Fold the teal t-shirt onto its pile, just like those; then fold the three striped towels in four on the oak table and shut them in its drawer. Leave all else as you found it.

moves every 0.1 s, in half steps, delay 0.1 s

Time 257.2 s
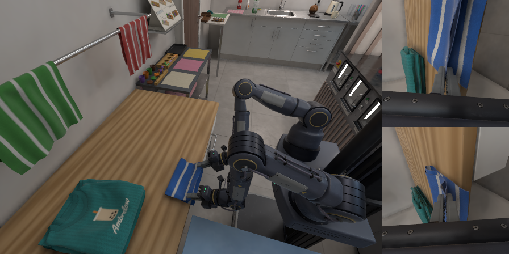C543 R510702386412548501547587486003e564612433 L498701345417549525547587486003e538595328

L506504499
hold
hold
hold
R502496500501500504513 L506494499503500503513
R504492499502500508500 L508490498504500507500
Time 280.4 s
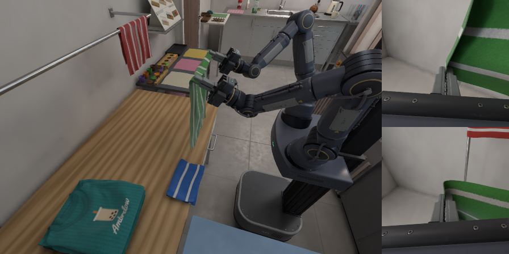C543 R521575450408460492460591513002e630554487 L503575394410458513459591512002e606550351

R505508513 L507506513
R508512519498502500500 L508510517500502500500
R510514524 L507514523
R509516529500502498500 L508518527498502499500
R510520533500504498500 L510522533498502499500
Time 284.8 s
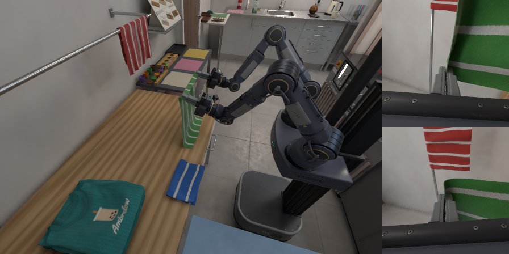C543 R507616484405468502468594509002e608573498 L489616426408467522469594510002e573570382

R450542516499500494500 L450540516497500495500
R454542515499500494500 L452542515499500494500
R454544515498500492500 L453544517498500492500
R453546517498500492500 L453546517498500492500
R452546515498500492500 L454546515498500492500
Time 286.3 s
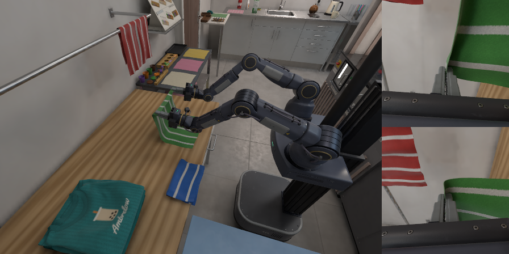C543 R470651495401485503486599505002e586606496 L452651438404484524485599505002e555604394

R469532509499500494500 L470534511496500493500
R471530509499502494500 L472532511496500493500
R475528508499502494500 L475528508499500494500
R479526507499500494500 L479526505499500494500
R481522507499500494500 L481522505
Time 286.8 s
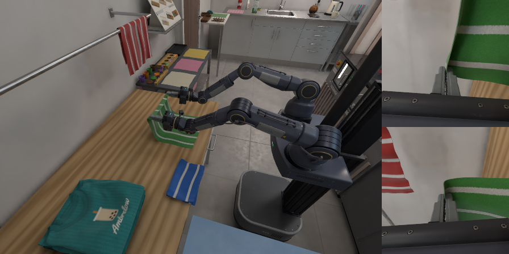C543 R461660498401490504490599503002e582617493 L444660440403491524491600503002e553615396

R487518505 L487516505499500496500
R492510502500500498500 L493512504
hold
hold
L503496497
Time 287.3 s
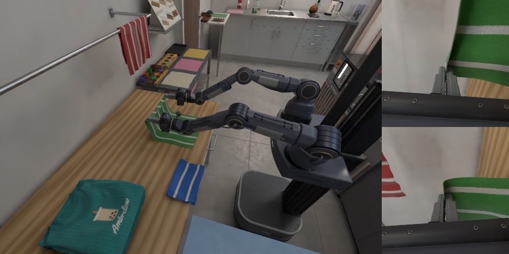C543 R457664499400493503493600502002e581623492 L440664442403493524494600502002e552621396

hold
hold
hold
R512498497499500496500 L512500497500500498500
R521500495497500495500 L519500495497502495500
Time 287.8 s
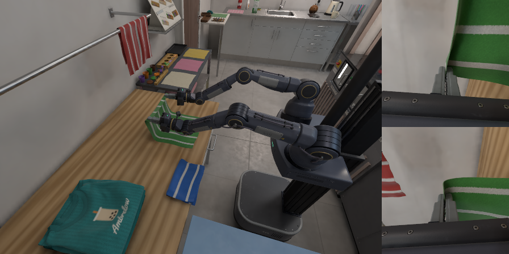C543 R458664499400493503493600502002e581623492 L440664441403493524494600502002e552621396

R529498493496500493500e510468514 L527498494496502493500
R533502490496502491500e512466516 L531498491498502490500
R535502492497502488500 L537502491497500488500
R537504489497502488500 L539504491495500489500
R541502490497500486500 L543504490495502487500
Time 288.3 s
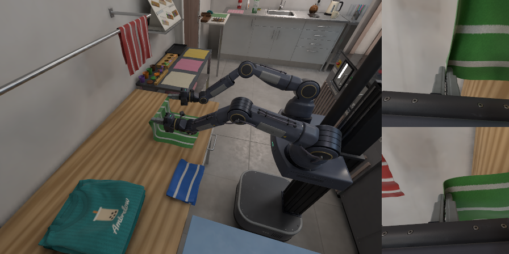C543 R464665498400501505500600500002e584614495 L446665440403500525501600500002e553611395

R544504488495500487500 L542506488495502487500e511458495
R549506489494502485500 L546506487494502485500e514456497
R551510488494502485500 L550510486494500485500
R551512488494500485500 L550512484496500484500
R553518488496500484500 L552516486496500484500
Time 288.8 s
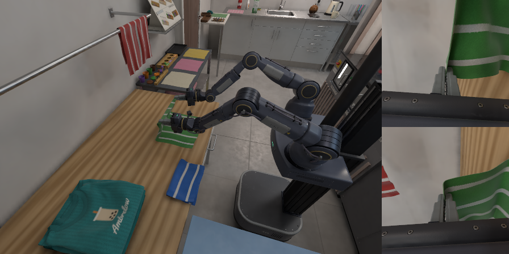C543 R475667496401513505513599496002e588602497 L458667437404513526513599496002e556599393

R553522488496502484500 L552520486494502485500
R554524485494502483500 L554524483494502483500
R552524486494502483500 L554526483494502483500
R552526486494500483500 L554528483496500482500
R550528486496500482500 L550530486496500482500
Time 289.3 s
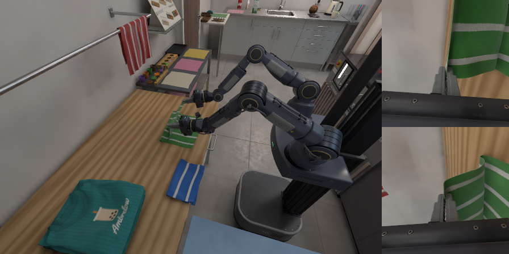C543 R489673493404527506527596492002e592593497 L471672434408528526527596492002e559591390

R551532488494502483500 L548530487494500483500
R548534487494502483500 L546534487494502483500
R546536487496502482500e505496503 L546536485494502483500
R542540486496500482500e501500504 L544540486496500482500
R542542488494500485500 L542542486494500485500
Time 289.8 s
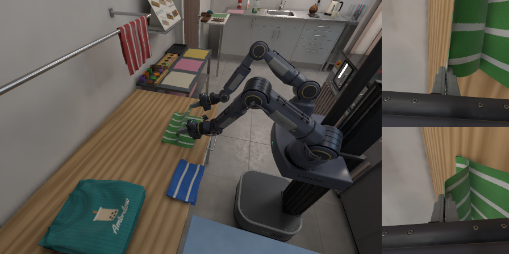C543 R501681490409541505541591488002e594589497 L483681431413542526541591488002e561587389

R538542489494502485500 L538542489494502485500e500506508
R537542489496502484500 L536542487494502485500e500506508
R532538488497500486500 L533538490496500484500
R531538491497500486500 L530538489497500486500
R527536492495500489500 L527536492497500488500
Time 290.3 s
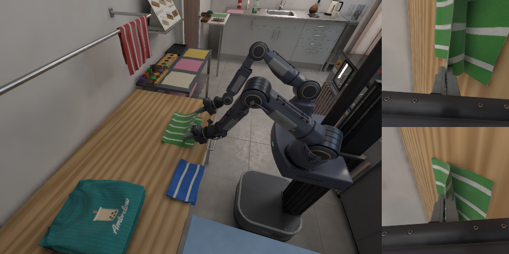C543 R510692487415553504552584484002e593590497 L493692429420555524552584484002e561588390

R525532492496500491500 L525534492496500491500
R523530495498500490500 L521530493496500491500
R519530493498500490500 L519528493496500493500
R515524494498500492500 L515524494498500492500
R514520497499500494500 L513520495499500494500
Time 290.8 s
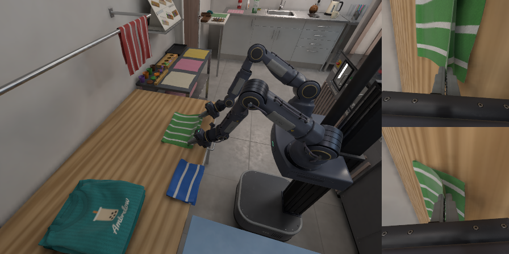C543 R516701486421561502559578482002e592593496 L498701427425562523559578482002e560591391

R510512498499500496500 L510512498499500496500
hold
hold
hold
hold
